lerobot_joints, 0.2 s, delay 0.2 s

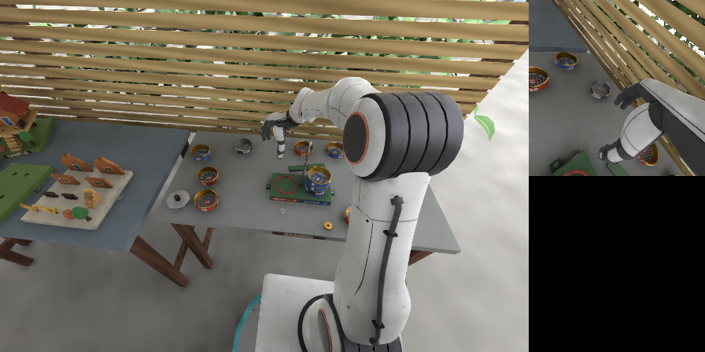R joints -11 23 99 27 34 -54, 682 211 132, -6 8 -99, 85 52 -1, 108, tips 21 2 177, 34 131 178, 9 131 178, -14 57 94, -30 56 84. Torso joints 475. Base. Camera 18 166 736, 63 8 -77, 12 -99 0
{"j1.pos": -10.8, "j2.pos": 23.0, "j3.pos": 99.0, "j4.pos": 26.9, "j5.pos": 33.9, "j6.pos": -54.3, "grip.pos": 79, "thumb_x.pos": 21.3, "thumb_y.pos": 1.9, "thumb_z.pos": 176.7, "index_x.pos": 34.2, "index_y.pos": 130.9, "index_z.pos": 178.0, "middle_x.pos": 9.1, "middle_y.pos": 131.0, "middle_z.pos": 177.8, "ring_x.pos": -13.8, "ring_y.pos": 56.8, "ring_z.pos": 93.6, "little_x.pos": -30.3, "little_y.pos": 55.7, "little_z.pos": 84.2, "t1.pos": 474.9, "forward.pos": 0.0, "left.pos": 0.0, "turn_left.pos": 0.0}

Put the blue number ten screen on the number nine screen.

{"j1.pos": -20.7, "j2.pos": 29.1, "j3.pos": 92.4, "j4.pos": 18.1, "j5.pos": 28.0, "j6.pos": -33.8, "grip.pos": 79, "thumb_x.pos": 21.4, "thumb_y.pos": 2.0, "thumb_z.pos": 176.8, "index_x.pos": 34.2, "index_y.pos": 131.1, "index_z.pos": 178.0, "middle_x.pos": 9.0, "middle_y.pos": 130.6, "middle_z.pos": 177.7, "ring_x.pos": -13.8, "ring_y.pos": 56.9, "ring_z.pos": 93.6, "little_x.pos": -30.0, "little_y.pos": 55.7, "little_z.pos": 84.1, "t1.pos": 474.9, "forward.pos": 0.1, "left.pos": 0.0, "turn_left.pos": 0.0}
